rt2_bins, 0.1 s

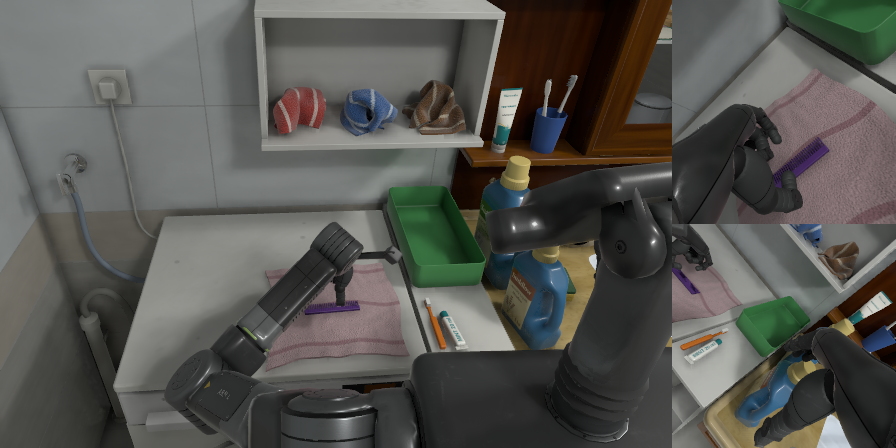R 400 -219 242, 13 6 -99, 89 43 15, 96, tips 15 -12 123, 21 106 124, 4 106 125, -13 107 122, -28 104 102. L 525 171 61, -1 0 -100, -100 6 1, 22, tips 16 -21 106, 17 -72 107, 6 -44 74, -10 -40 66, -21 -39 60. Base. Camera -252 249 786, 81 -7 -58, -6 -100 3

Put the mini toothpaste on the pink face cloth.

0 128 128 128 128 128 128 0 128 128 128 128 128 128 128 128 128 128 128 128 128 128 128 128 128 128 128 128 128 196 128 128 130 128 127 130 128 128 130 128 128 128 128 128 128 128 128 128
